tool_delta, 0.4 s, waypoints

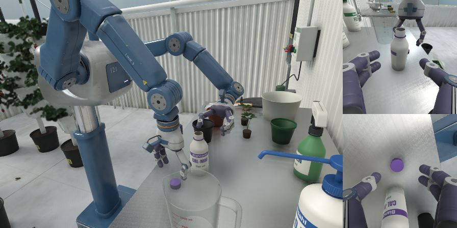R -26 384 493, 0 100 8, -68 -6 73, 71, tips 0 -44 145, 12 43 146, -12 43 147. L 116 329 635, -53 27 -80, -83 0 55, 73, tips 0 46 145, 12 -44 146, -12 -44 146. Camera 451, -3 39 92, 100 8 0

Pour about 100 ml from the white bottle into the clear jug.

R493510486480479554501t500499500i500501500m500501500 L500499501500500500501t500500500i500500500m500500500
